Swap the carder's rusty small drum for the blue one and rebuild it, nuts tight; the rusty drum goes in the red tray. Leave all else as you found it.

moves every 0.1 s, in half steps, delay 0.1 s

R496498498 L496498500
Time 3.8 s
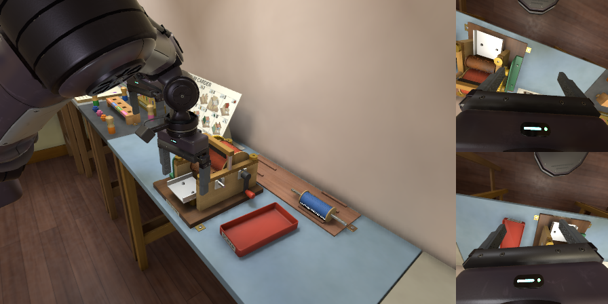C530 R481596379500600500421500561110e473507307 L443587449500600500421500561110e368509447

hold
R498496498 L496496498
R498486500e501486506 L496488498e504490500
R496472500e503472506 L496474498e506476499
R496462498e503460506 L496462500e506466499
R496454498e501456506 L496454498e506460497
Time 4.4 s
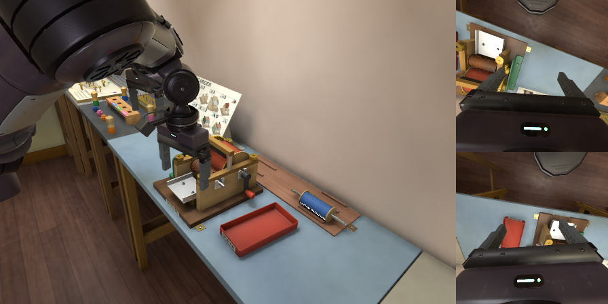C530 R481592379500600500421500561110e473504307 L443583449500600500421500561110e368506447

R496444498e497452504 L496444498e505456493
R496448498e498454504 L496450498e505458493
R498456498e501458506 L496458498e506462497
R498460500e503460508 L498460500e506464497
R498460500e501458506 L498458500e506462497
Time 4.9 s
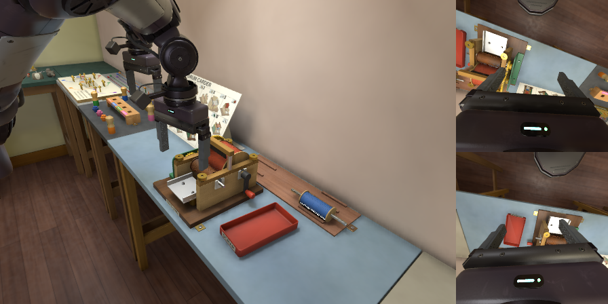C530 R481579379500600500421500561110e472492306 L443570449500600500421500561110e368494446

R498458500e501458506 L496458498e506462497
R496460498e503460506 L496462498e504464500
R496458498e503458506 L496460498e506462497
R496458498e501456506 L496458498e506460497
R496458498e501456506 L496458498e506462497
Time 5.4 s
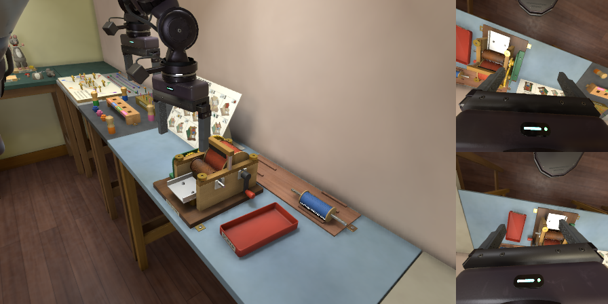C530 R481568379500600500421500561110e473480306 L443558449500600500421500561110e368482446

R496458498e501458506 L496458500e506462497
R496458500e503458506 L496460500e506462497
R496460500e503460508 L496462498e506464499
R498468498e505462507 L496468498e506468501
R498478498e505470507 L496478500e506476501
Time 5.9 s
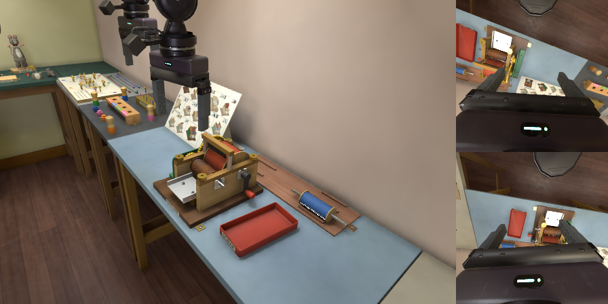C530 R481557379500600500421500561110e473469306 L443548449500600500421500561110e368471446

L496490500
hold
hold
hold
hold
hold
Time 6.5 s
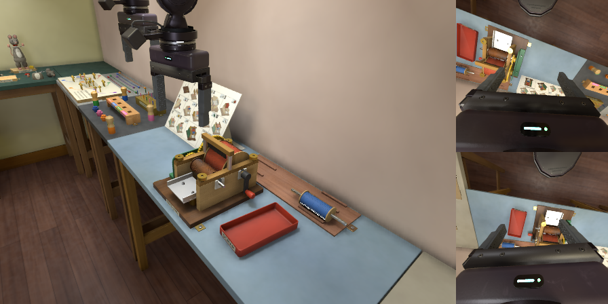C530 R481555379500600500421500561110e473465307 L443546449500600500421500561110e368468447

B504498497
B511495493
B520492488
B527489483
B533486479
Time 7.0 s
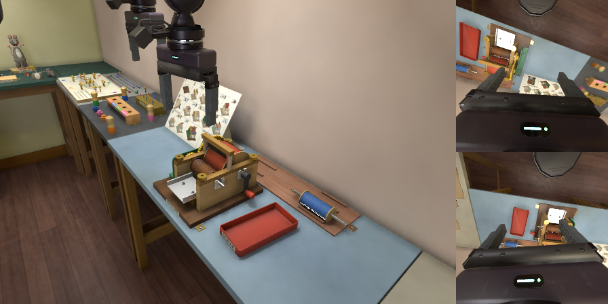C530 R486555378500600500422500563110e476465307 L450545450500600500422500563110e374468449

R502500502 B538484476
B541482473
L493496495 B543481472
B544480472
B544481472
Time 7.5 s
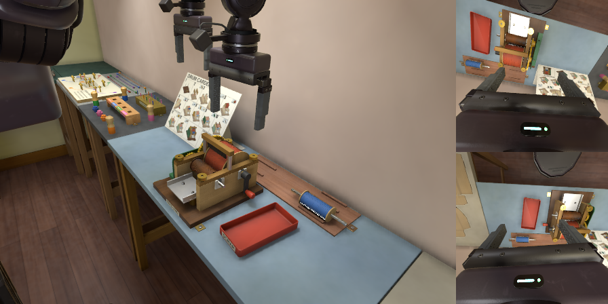C530 R511555378500600500429500570110e492465307 L482546452500600500429500570110e404468458

B542482473
B538483475
B534485478
B528488482
B522491486
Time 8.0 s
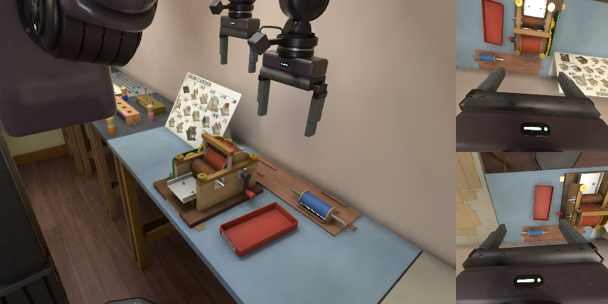C530 R534556374500600500436500577110e509465305 L513546451499600500436500577110e436468465

B514494491
B506498496
hold
hold
hold
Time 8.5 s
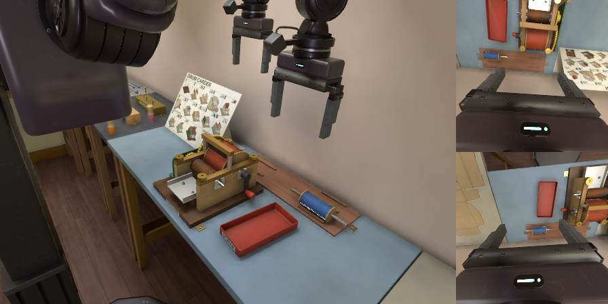C530 R538555373500600500438500578110e513465304 L519546450500600500438500578110e445467467

hold
hold
hold
hold
hold
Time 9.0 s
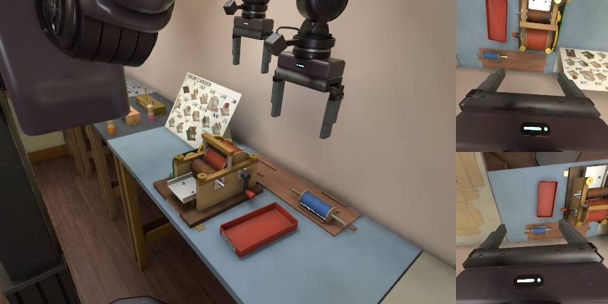C530 R539555373500600500438500578110e513465305 L520546450499600500438500578110e446468466

hold
hold
hold
R502500498500502500500
R501500494502504500500
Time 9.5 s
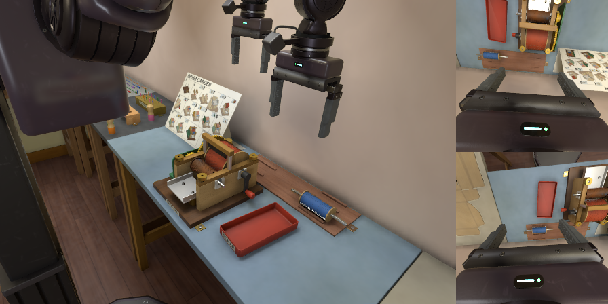C530 R539555373500600500438500578110e513465304 L519546450500600500438500578110e446468466

R501498490502504500500
R501496488504506500500e493502489
R502496486504508500500e492504485
R502498484506508499500e492510481
R504500481506510501500e491514477
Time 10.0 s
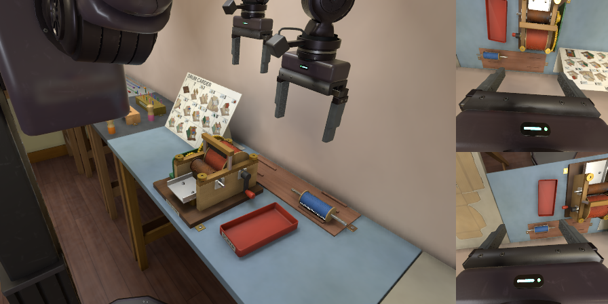C530 R540555369500600503443497582110e512467300 L519546450500600500438500578110e446468466

R504502481508510503500e491516475
R502504482508510503500e491520473
R498508484510512503500e491526473
R494510487510512503500e490530471
R493510491511510505500e495534472
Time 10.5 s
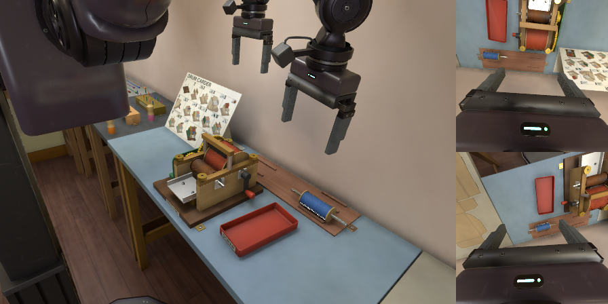C530 R541557365498599513452488587110e508473292 L519546450500600500438500578110e446468466

R489514495513508507500e495538472
R486516502515506506500e495544472 L496500500
R481518508515506508500e499548478
R478520517513504509500e506552481
R475522523513500509500e510554487
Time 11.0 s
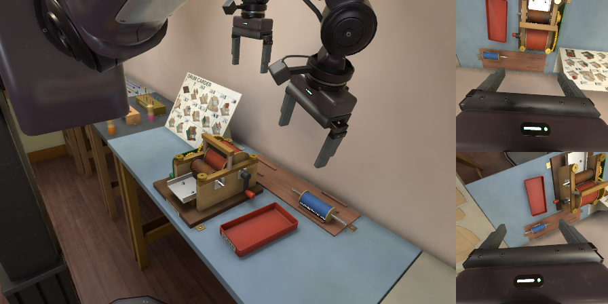C530 R539562365492596526459473587110e506485283 L519546450500600500438500578110e446468466

R470522532515496508500e513558492
R467520540515494510500e520562500
R463516547513492509500e527564507
R462514549513490509500e528558515
R458512553511486507500e531550521
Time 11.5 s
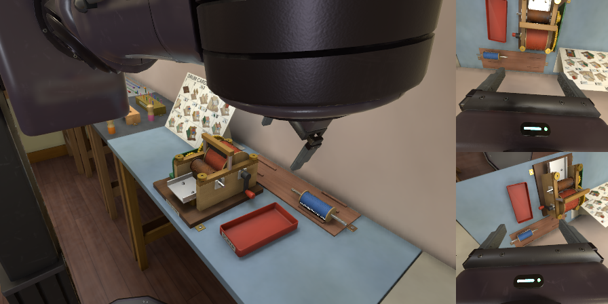C530 R531568376482591538458458580110e510500282 L519546450500600500438500578110e446468466

R454510556511482505500e535548526
R450508554509480505500e538548532
R452504552506480501500e539530540 Le505500495
R453504548504478500500e541516541
R449504548502474498500e546508551
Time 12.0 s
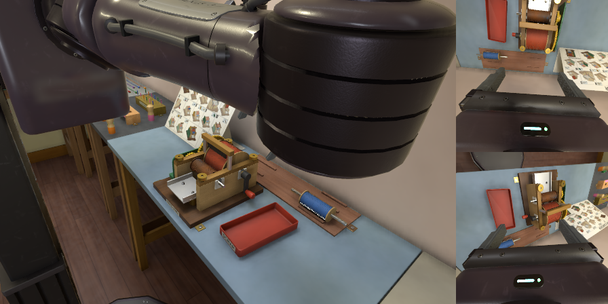C530 R519570390472587541447450569110e518511289 L519546450500600500438500578110e446467466

R454502540499476494500e542504551
R459504531497478492500e536494548
R464506522495476491500e534486550
R472504515493476489500e530480553
R475506509492480487500e526470545
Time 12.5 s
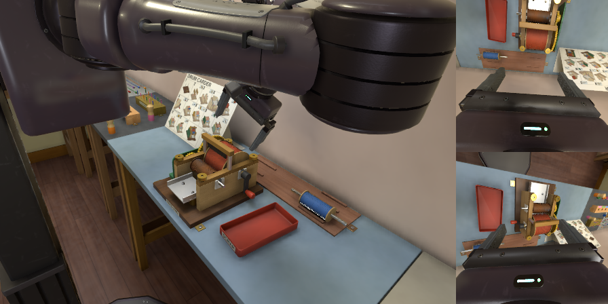C530 R509572399469590531429456555110e529511302 L519546450500600500438500578110e445468466

R482508504492482487500e519466542
R490506499490482485500e519466542
R497506494488484483500e515460544
R501506490488486483500e510458537
R507504487488488483500e508460529
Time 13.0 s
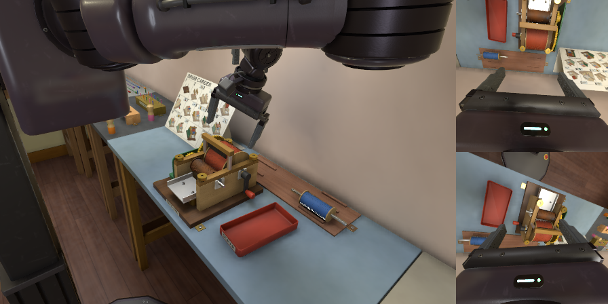C530 R506574399478596518415472545110e534501314 L519546450500600500438500578110e446467466

R510504487490490485500e502460530
R514502484490492485500e499460526
R516500484490492485500e499464524
R514500484490494485500e499468522
R514500486490496487500e498470518
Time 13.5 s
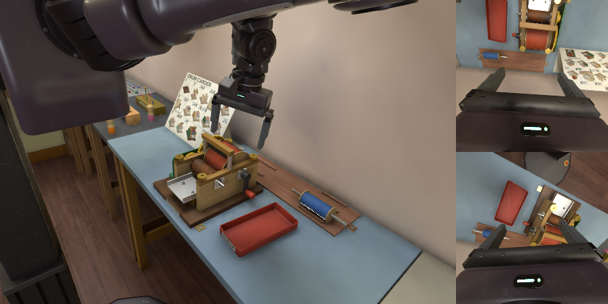C530 R511575395491599507409489539110e534490321 L519546450500600500438500578110e446467466

R513498488493496491500e496474515
R511496489495498491500e495478511
R509496491495498493500e497484510
R505498493495498495500e501490508
R502498498
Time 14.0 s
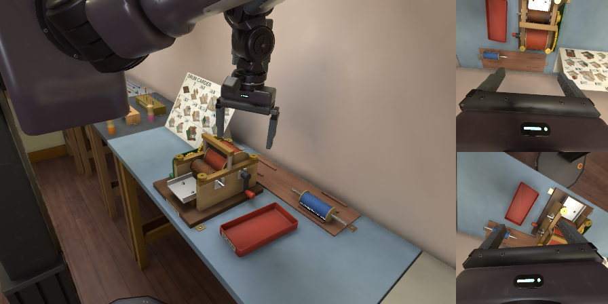C530 R515575392499600500407499537110e533484324 L519546450500600500438500578110e446468466

hold
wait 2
R496498498
R496500500500500500460 L496500500500504500460
R489506505500500500460 L494508503500540500460e497486488
R477514513500500500460 L491518507500582500460e492480487
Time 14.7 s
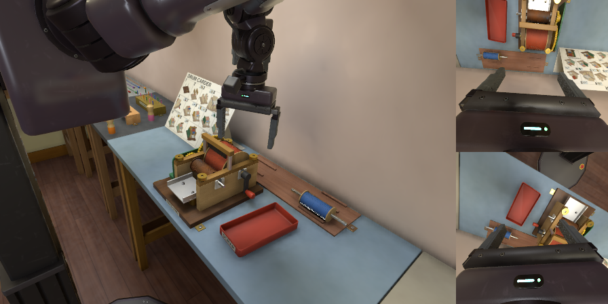C530 R515575392500600500407500537110e533483324 L519546450500600500439500579110e446468466

R457530525 L487526510500602500460
R440544539500502500460e512506583 L487532512500606500460
R429554547500502500460e510512602 L488534514498606500460
R425558549500502500462e505522610 L488534514498606500460
R427556547 L487532512500608498460
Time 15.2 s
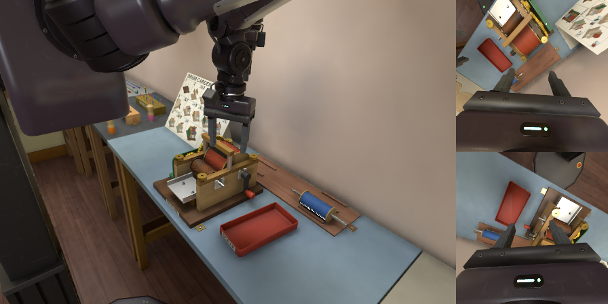C530 R503585400500600499407500538070e536484342 L517554452499600500525500597070e443464464

R432552540502502500500 L487532510500608498460
R449538528 L487532508500608500460e505510505
R466522518 L487532508500608500467e508522517
R485510510 L489534509500608500500e509526521
R494502503 L489534511500608500500e508526519
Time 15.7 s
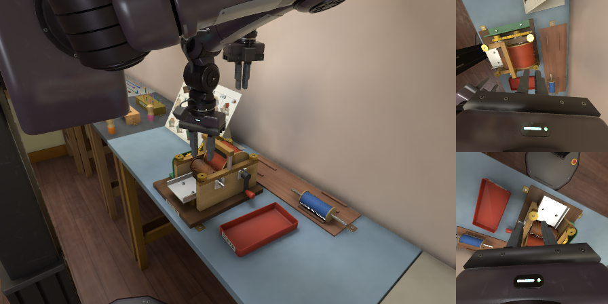C530 R488597410500600500408500539036e534492365 L514563456499600500596501528004e443464466

L489534509500608500500e506526519
L489532509500608498500e506526519
L489532509500610498500e506526517
L487534510500610500500e506528517
L487532512500608500500e506530517
